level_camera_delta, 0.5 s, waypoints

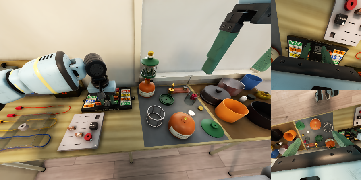R 210 90 172, 0 100 0, -100 0 -8, 110. L -145 366 302, 1 100 1, -100 1 -8, 39. Base. Camera 453, 0 68 73, 100 0 0

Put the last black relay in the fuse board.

R500500500500500500500 L448522403499500500500 B500500500
